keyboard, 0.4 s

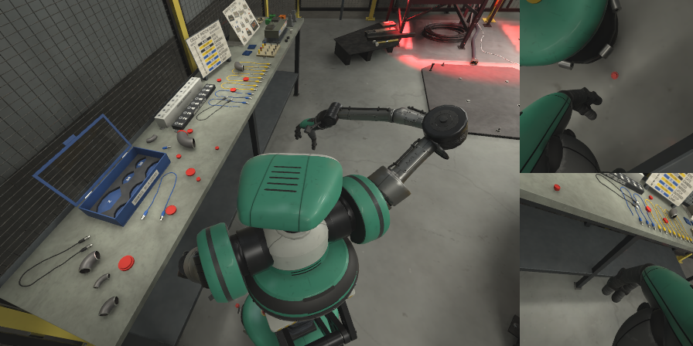R 132 755 794, -1 100 0, -60 0 80, 77, tips 15 1 125, 23 93 125, 6 92 125, -10 40 66, -22 39 59. L -367 1412 405, -69 68 25, -64 -74 22, 80, tips 15 -20 125, 24 -120 117, 4 -110 125, -10 -40 66, -21 -39 60. Base. Camera 1797, -7 76 64, 100 9 0

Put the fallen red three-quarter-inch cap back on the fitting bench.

L> d2 f5 s1 z5 index 1 -8 -5
